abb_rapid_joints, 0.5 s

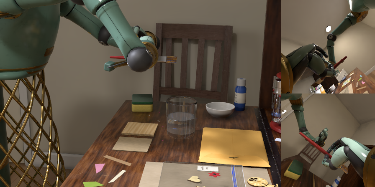R joints 104 4 -13 66 -92 102 42, 426 -62 184, -7 77 -64, 6 64 76, 0, tips 15 29 90, 16 47 91, 5 38 53. L joints 44 30 127 82 -27 -57 -95, 376 -30 206, -8 -90 -42, 4 42 -91, 15, tips 14 -20 91, 14 -59 91, 6 -36 62. Torso joints 663. Camera 608 -1159 397, -17 95 -27, 98 18 0
T_ROB_R: MoveAbsJ [103.7,4.4,-13.0,65.8,-91.5,102.1,41.9], vmax, fine, tool0;
T_ROB_R: g_MoveTo 0.3;
T_ROB_R: Set_thumb [14.7,29.2,90.1];
T_ROB_R: Set_index [15.6,46.6,91.1];
T_ROB_R: Set_middle [5.2,37.6,53.1];
T_ROB_L: MoveAbsJ [43.9,30.0,126.9,82.0,-26.5,-57.5,-95.4], vmax, fine, tool0;
T_ROB_L: g_MoveTo 15.0;
T_ROB_L: Set_thumb [13.8,-20.0,90.7];
T_ROB_L: Set_index [14.1,-58.9,91.3];
T_ROB_L: Set_middle [5.5,-36.2,62.2];
Set_torso [663.0];

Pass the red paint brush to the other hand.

T_ROB_R: MoveAbsJ [103.6,4.4,-13.1,65.9,-91.6,102.2,41.7], vmax, fine, tool0;
T_ROB_R: g_MoveTo 0.0;
T_ROB_R: Set_thumb [15.6,35.4,87.3];
T_ROB_R: Set_index [16.5,41.2,88.2];
T_ROB_R: Set_middle [5.2,37.7,53.0];
T_ROB_L: MoveAbsJ [43.2,28.4,126.1,82.2,-27.2,-54.9,-96.4], vmax, fine, tool0;
T_ROB_L: g_MoveTo 14.9;
T_ROB_L: Set_thumb [13.8,-19.8,90.0];
T_ROB_L: Set_index [14.0,-59.7,91.5];
T_ROB_L: Set_middle [5.5,-36.2,62.1];
